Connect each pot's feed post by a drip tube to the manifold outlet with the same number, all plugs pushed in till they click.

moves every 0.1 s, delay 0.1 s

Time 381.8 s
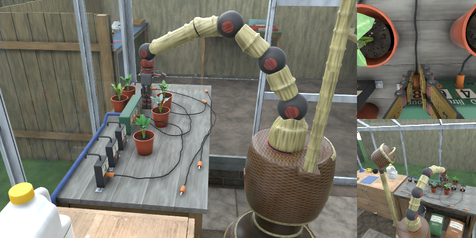C527 R456659604495600500492500400013e552554570

R485496498501499503500
R486495499
R487496501
R492497500
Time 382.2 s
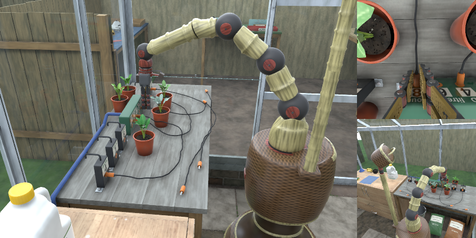C527 R455659604497600501492500400013e549556571

R497498500
R500498499500500505500
R503499499
hold
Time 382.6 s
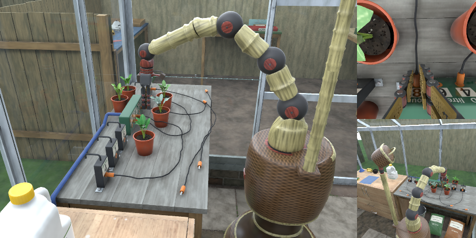C527 R455659604494600501492500400013e552553570

hold
R502498499500500501514
hold
hold
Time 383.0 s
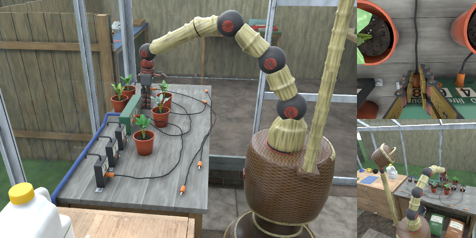C527 R455660604493600501492500400013e553553570

hold
hold
hold
R502496500
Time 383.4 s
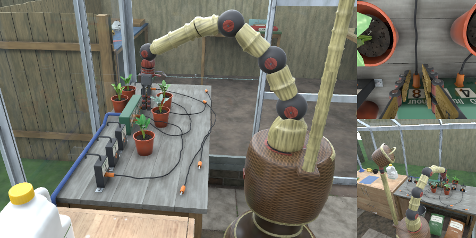C527 R456659604493600501492500400027e553552570

R504486500
R506473499501500500525
R506458497502499503500
R505450495502497506500
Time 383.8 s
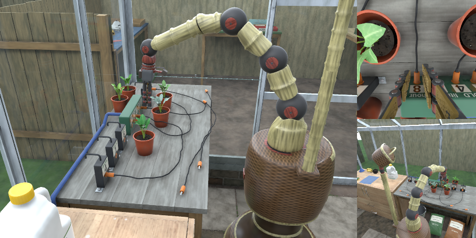C527 R457652604492600501492501400027e556550569

R504444494504494510500
R503446491506491513500
R505452481507489514500
R508461471507489514500
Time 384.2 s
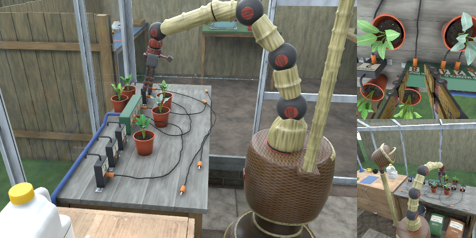C527 R459628599473596507504509400044e574537561

R511474461507489514500
R513484455507488515500
R514492450507488514500
R515496448506488514500
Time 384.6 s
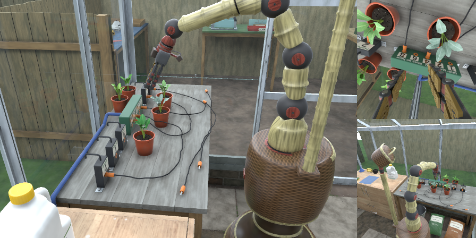C527 R463621584454588511515520403052e590531553

R516499447504487512500
R516499447503487509500
R516499446503487504500
R517499445502487500500
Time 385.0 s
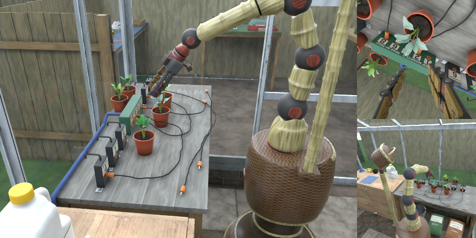C527 R470621561439579507528530409052e607528546

R517499445501486498500
R517499446501486498500
R517500446501486498500
R517500445501487498500
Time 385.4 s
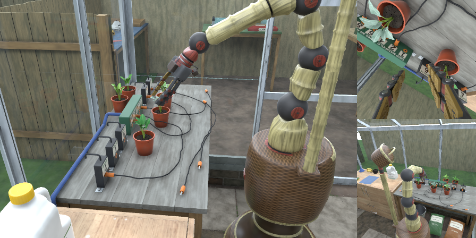C527 R476621538440580499546533417052e615527544

R517503445501486499500
R517507445501486498500
R517512447501486496500
R516516448501486494500
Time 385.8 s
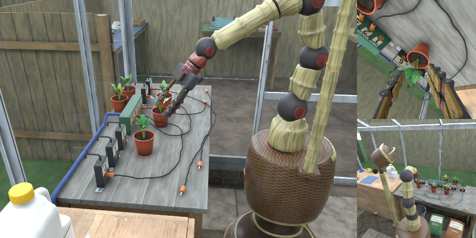C527 R483623514442581490561535429052e618527544

R516520451502487490500
R515522453504487486500
R515523454505487485500
R515524454505487485500
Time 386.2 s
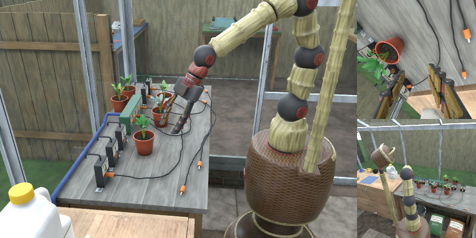C527 R490632494458589485578528444052e610528540

R516524455505487485500
R515524456505486485500
R515524455505487485500
R515525455506488486500
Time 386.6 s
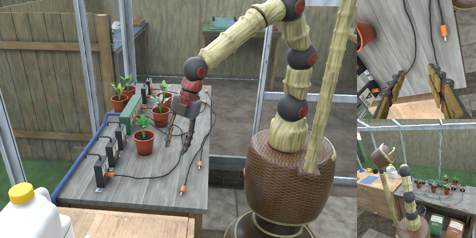C527 R496643475480597487591514462052e595531531

R515525458505491488500
R513524465504494491500
R509521477502497494500
R505517488
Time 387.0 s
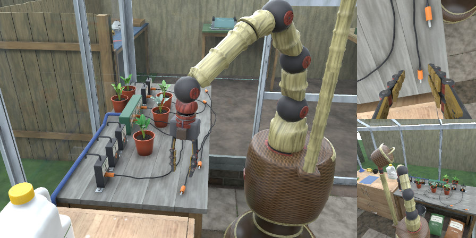C527 R501655457497600495596501474052e580539516

R503509496
hold
R501498501
Re493499495
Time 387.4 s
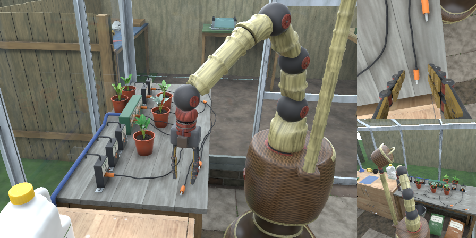C527 R502658456498600494596501473052e579540514

R500499500
hold
R501499501500499500477
R501504500
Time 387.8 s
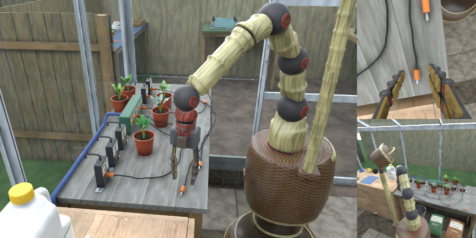C527 R502658456498600494597500474052e579539514

R500510498499498500500
R500513498
R500512500
R501512501
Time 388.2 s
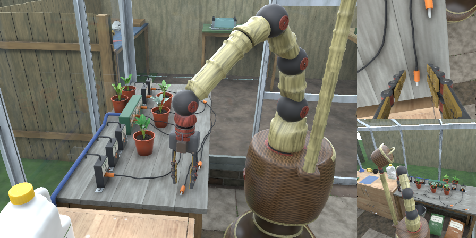C527 R501663455498600493597500476044e577541513

R502511501
R502508501
R501504500
hold
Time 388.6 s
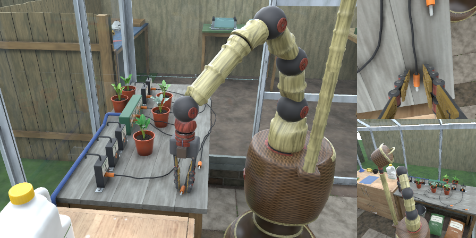C527 R501667455498600493597500476029e575542512

R501501500500500500471
hold
hold
hold
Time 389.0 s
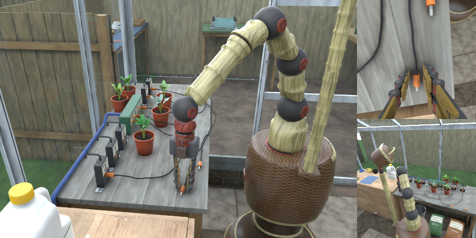C527 R502667455499600494597499476027e575543511

hold
hold
R500500502
hold
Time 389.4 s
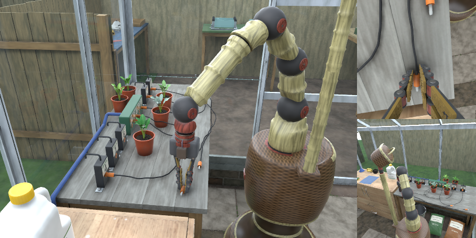C527 R502668454499600493597499476013e575543511

hold
hold
hold
hold
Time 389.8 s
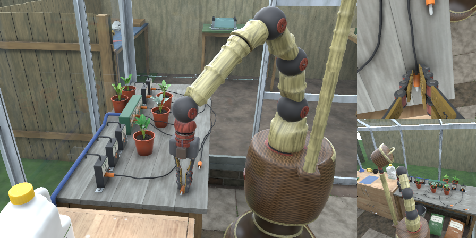C527 R502668455499600493597500475013e575543511

R500488502499501501500
R498478504499503502500
R493473509497508504500
R488479514496513506500
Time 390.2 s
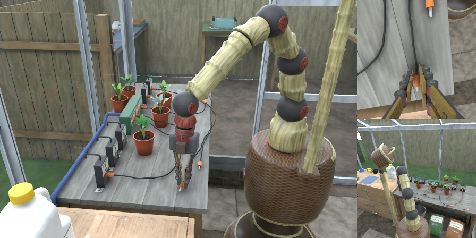C527 R500662456496600492596501472013e577541513

R485486517496516507500
R484491518496517506500
R483493518495517506500
R484495518495517506500
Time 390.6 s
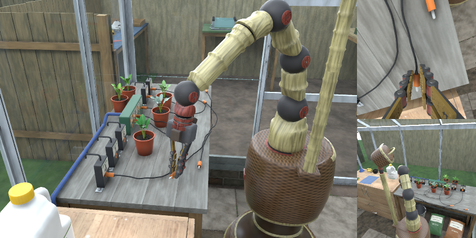C527 R494657462486598487587506451013e581537519

R483495518495517506500
R483496518495518504500
R482496519496519501500
R481498519497519499500
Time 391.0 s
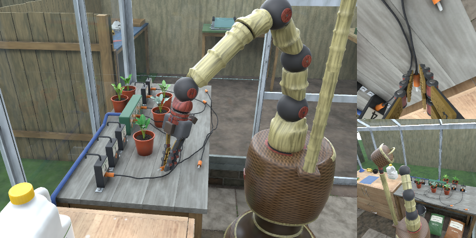C527 R486656470476596485571507430013e582536523

R480499519497518499500
R480499518497518499500
R480499518497519499500
R480500517497519499500
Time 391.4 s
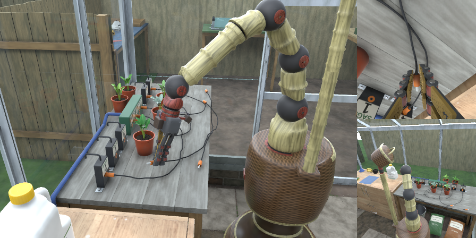C527 R477656477474596487549502413013e578538525

R480501516498518497500
R480501514499517494500
R480502513500517493500
R480503513501517492500
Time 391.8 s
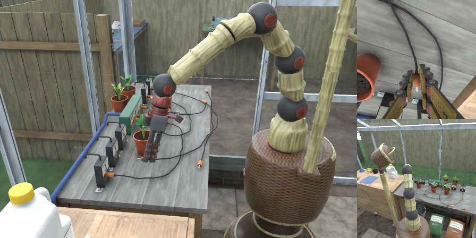C527 R468658484478597491525497403013e571541524

R481502512502517492500
R481501511502516492500
R480502510502514493500
R479502509502511494500
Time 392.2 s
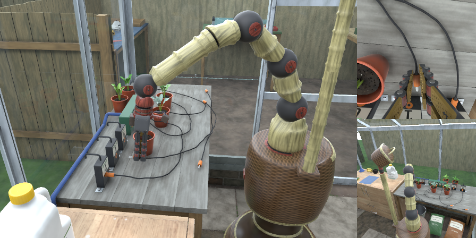C527 R459659488489599498500498400013e559547523

R481502508501507496500
R485501506
R492499504500501500500
hold
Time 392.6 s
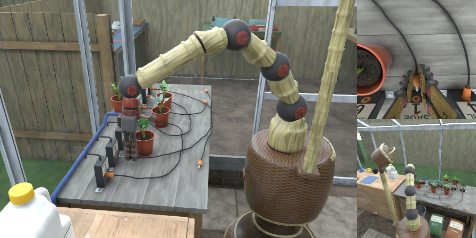C527 R451661491494600500492499400013e550554522

hold
hold
hold
hold
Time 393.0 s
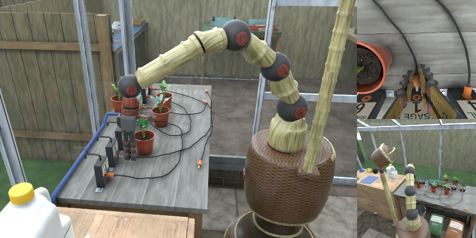C527 R451661491494600500491500400013e549555522

hold
R502498500
hold
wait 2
R497497503
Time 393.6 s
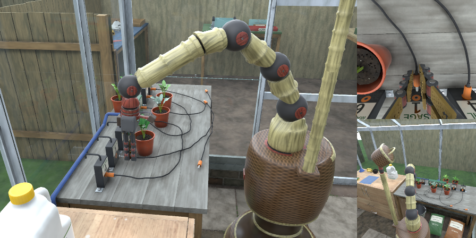C527 R451661491494600500491500400013e549555522

R493496504500500499500
R492497503
R493498502
R495498502
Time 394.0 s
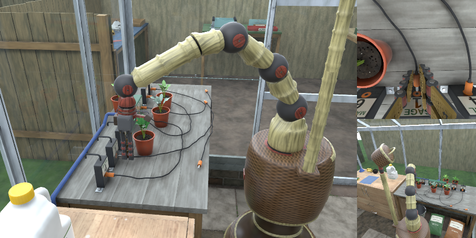C527 R448660492495600500491500400013e547556522

R495498502
R494498502
R493498501
R495498501
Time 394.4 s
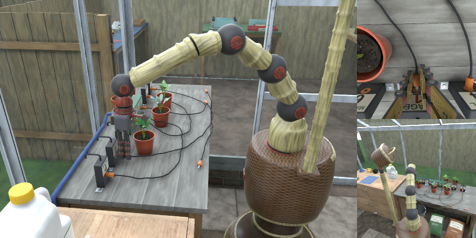C527 R446660492495600500491500400013e545558522

hold
R499499501500500501500
hold
R499498501
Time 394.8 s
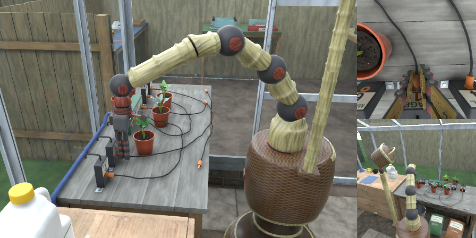C527 R445660492495600500491500400013e544559521

R496497502
R492496503500501501500
R489496504
R487495505
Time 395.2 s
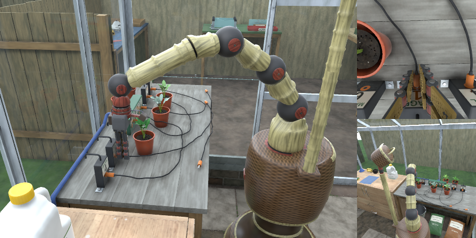C527 R444660492496600500491500400013e543560521

R486495505500501502500
R486494505
R487494506
R489494507
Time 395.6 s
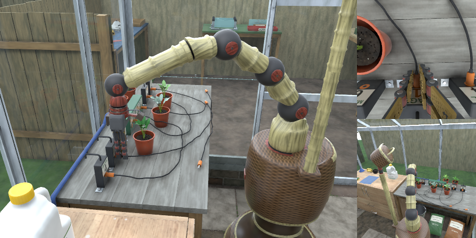C527 R443660492499600500491500400013e540563521

R493495505
R498496503501501505500
R501497501
R504497501
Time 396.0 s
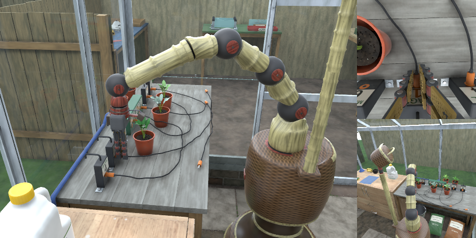C527 R443660492496600500491500400013e542561522

R504497501501500502500
hold
hold
R503496502500501500514
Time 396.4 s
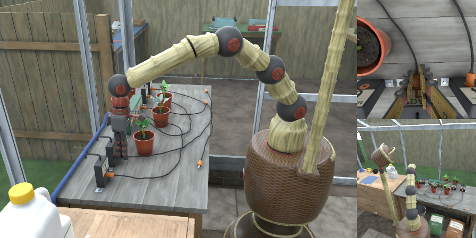C527 R443660492495600500491500400013e543560522

hold
hold
hold
hold
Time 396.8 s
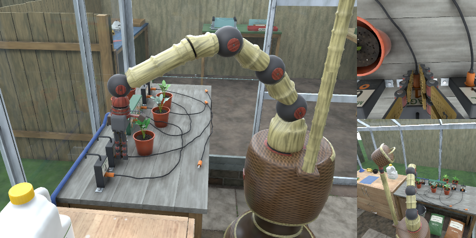C527 R443660492495600500491500400014e543560522

hold
hold
hold
hold
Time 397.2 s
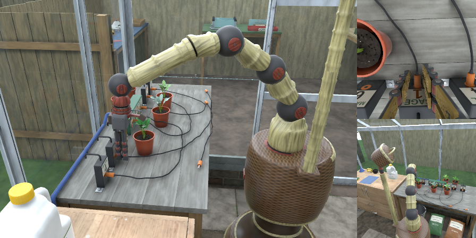C527 R444660492495600501490500400027e544560522

hold
hold
hold
R507487500
R514477499500499501500
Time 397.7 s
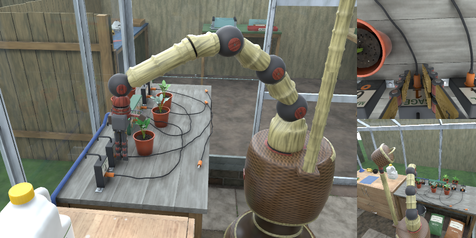C527 R444660492495600501490500400027e544560522

R529473498499497506500
R543479497498496510500
R551483497498494513500
R551487498498493515540
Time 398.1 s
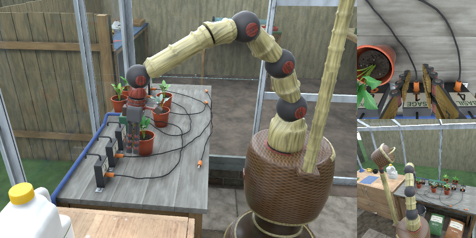C527 R457651491485599498495498400027e558547524

R549488506499493516540
R546485517499493516540
R533480532499492517540
R516477545500492517540
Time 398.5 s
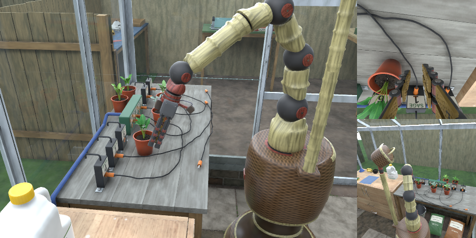C527 R477645495462592494507496400028e587533531

R500477548501493516540
R491479543501495514540
R487489529501497510540
R486502514501498505540
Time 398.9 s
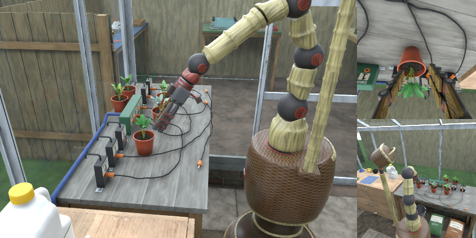C527 R476637514442581489517499401059e604529540

R490508504501499502540
R495504502501500501539
hold
hold
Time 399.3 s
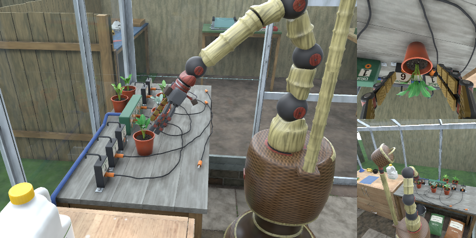C527 R472639515440579489518501402095e602530541

hold
hold
R495506499499500500494
R490513497
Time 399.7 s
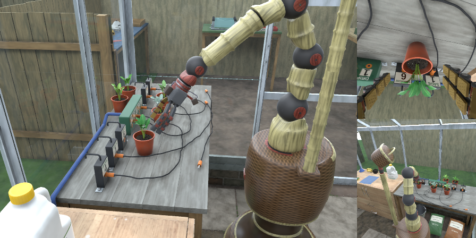C527 R472639515440579490518501402112e602530541

R484521496
R482524496500500499500
R482524497
R485521498500500500492
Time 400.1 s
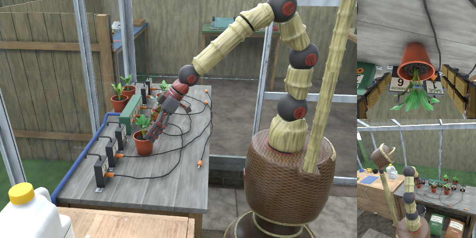C527 R465649514441580489518500402106e592533539

R489515499
R493509499499500501500
R497504500
hold
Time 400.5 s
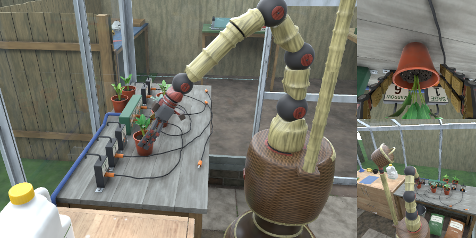C527 R460656513441580489518499402100e583536537

hold
R501498500500500500481
hold
hold
hold
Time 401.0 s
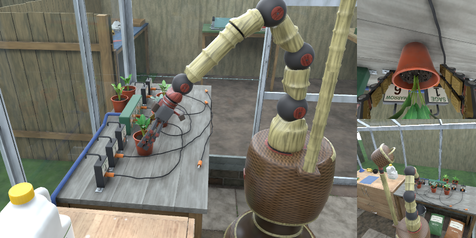C527 R460656512441580489518499402100e582536537

hold
hold
hold
hold
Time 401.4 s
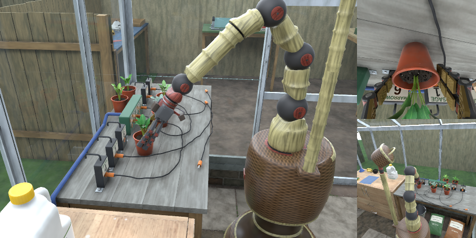C527 R460656512441580489518499402084e582536537

hold
hold
R505497497
R509496492
R513496486
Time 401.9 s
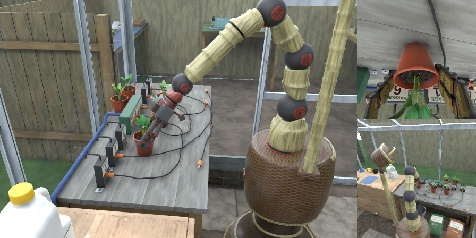C527 R460656512441580489518499402081e583536537

R514496484
R513497486
R510498490
R506500494
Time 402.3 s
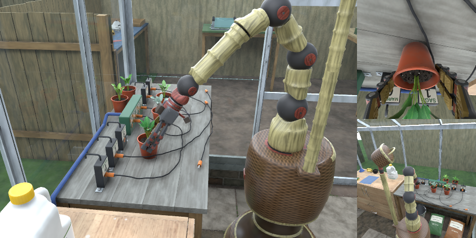C527 R465655506441580489518500402081e587536535

R503501498
hold
hold
hold
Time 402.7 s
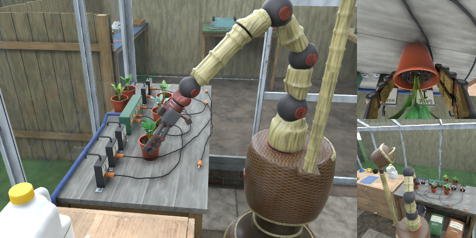C527 R467656504441580489518499402081e587536535

hold
R501498501500500500520
hold
hold
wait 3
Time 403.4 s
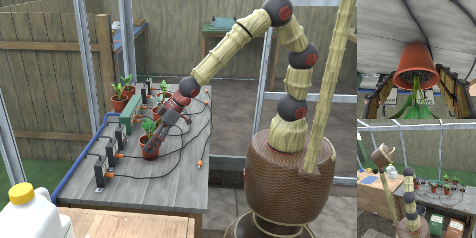C527 R467656504441580489518499402087e587536535

hold
hold
R505493501
R513484503
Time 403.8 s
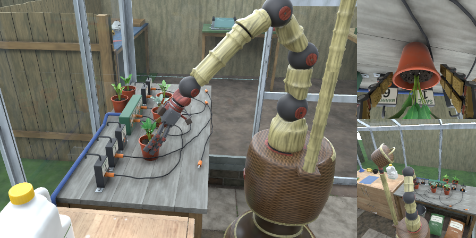C527 R467656504441580489518499402101e587536535

R522472504
R531462504
R534463502502497499460
R532471499507491496460
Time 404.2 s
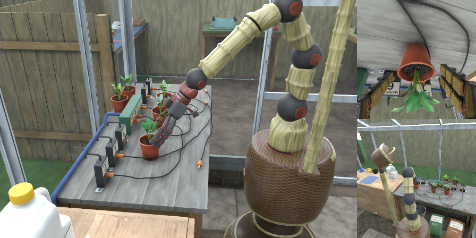C527 R477644506441580489518500402102e604530539

R528481497510486493460
R525487495510484492500
R526491494509483493500
R527494493509483494460
